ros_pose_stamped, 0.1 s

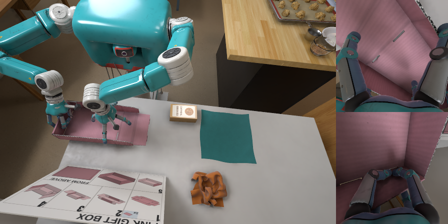R 497 -209 788, 52 1 -86, 64 -67 38, 11, tips 0 -10 122, 10 0 122, 0 14 122, -13 0 123. L 457 9 807, -1 1 -100, 100 4 -1, 126, tips 0 97 106, 81 0 117, 0 -97 108, -82 0 117. Base. Camera 726 267 1488, -47 -1 -88, -13 99 5
right_pose: {position: {x: 0.4970, y: -0.2094, z: 0.7883}, orientation: {x: 0.881, y: 0.391, z: 0.247, w: 0.105}}
right_gripper: {position: 0.0107}
right_thumb: {thumb_x: 0.0000, thumb_y: -0.0101, thumb_z: 0.1222}
right_index: {index_x: 0.0104, index_y: 0.0000, index_z: 0.1223}
right_middle: {middle_x: 0.0000, middle_y: 0.0140, middle_z: 0.1219}
right_ring: {ring_x: -0.0134, ring_y: 0.0000, ring_z: 0.1231}
left_pose: {position: {x: 0.4567, y: 0.0092, z: 0.8065}, orientation: {x: -0.692, y: -0.722, z: 0.000, w: 0.007}}
left_gripper: {position: 0.1261}
left_thumb: {thumb_x: 0.0000, thumb_y: 0.0968, thumb_z: 0.1061}
left_index: {index_x: 0.0812, index_y: 0.0000, index_z: 0.1173}
left_middle: {middle_x: 0.0000, middle_y: -0.0966, middle_z: 0.1081}
left_ring: {ring_x: -0.0816, ring_y: 0.0000, ring_z: 0.1170}
base: {forward: 0.0000, left: 0.0000, turn_left: 0.000}

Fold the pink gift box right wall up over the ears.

right_pose: {position: {x: 0.4964, y: -0.2092, z: 0.7868}, orientation: {x: 0.881, y: 0.391, z: 0.247, w: 0.105}}
right_gripper: {position: 0.0000}
right_thumb: {thumb_x: 0.0000, thumb_y: 0.0063, thumb_z: 0.1117}
right_index: {index_x: -0.0125, index_y: 0.0000, index_z: 0.1063}
right_middle: {middle_x: 0.0000, middle_y: -0.0080, middle_z: 0.1079}
right_ring: {ring_x: 0.0125, ring_y: 0.0000, ring_z: 0.1061}
left_pose: {position: {x: 0.4565, y: 0.0104, z: 0.8022}, orientation: {x: -0.692, y: -0.721, z: -0.003, w: 0.006}}
left_thumb: {thumb_x: 0.0000, thumb_y: 0.0940, thumb_z: 0.1086}
left_index: {index_x: 0.0812, index_y: 0.0000, index_z: 0.1174}
left_middle: {middle_x: 0.0000, middle_y: -0.0925, middle_z: 0.1111}
left_ring: {ring_x: -0.0812, ring_y: 0.0000, ring_z: 0.1172}
base: {forward: 0.0002, left: 0.0000, turn_left: 0.000}
